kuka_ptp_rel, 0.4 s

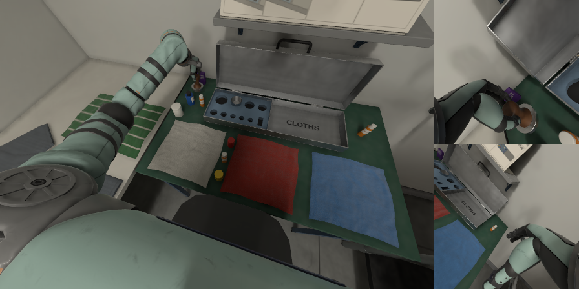R joints -47 78 84 126 127 -96 46, 297 -458 324, 0 0 -100, 100 0 0, 81, tips 13 -10 103, 18 89 104, 3 90 105. L joints 53 42 -22 76 62 -87 51, 657 299 112, 0 0 -100, -100 -5 0, 29, tips 13 -19 104, 18 -59 105, 3 -60 105. Torso joints 236. Base. Head 17 54. Camera 129 21 542, 44 17 -88, 29 -96 -4

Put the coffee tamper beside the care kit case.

L: PTP_REL {A1 0.17, A2 -3.16, A3 -2.15, A4 6.30, A5 -1.48, A6 -6.26, A7 9.22}
L: GRIP(14.0)
